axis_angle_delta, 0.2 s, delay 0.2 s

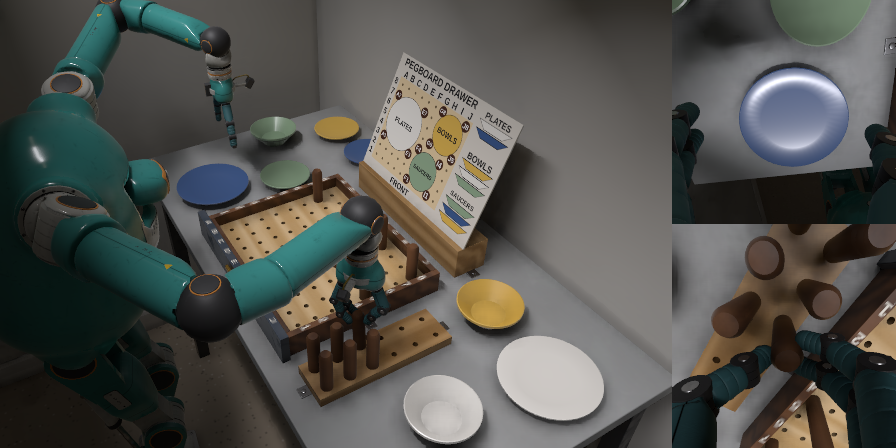R 485 -378 113, -1 0 -100, -74 67 0, 14, tips 0 -16 145, 12 17 146, -12 14 146. L 374 316 166, 0 0 -100, 0 -100 0, 126, tips 0 75 145, 12 -74 147, -12 -74 147. Base. Camera 199 -1130 974, 24 74 -62, 95 -32 -2

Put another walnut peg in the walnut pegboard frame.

right position: -0.3 0.5 5.5; rotation: 0.03 0.05 1.00 3.3; gripper: 0.0; thumb: 0.0 1.5 -0.6; index: 0.0 -1.4 -0.5; middle: 0.0 -1.1 -0.4
left position: 0.0 0.0 0.0
base: 0.0 0.0 0.0
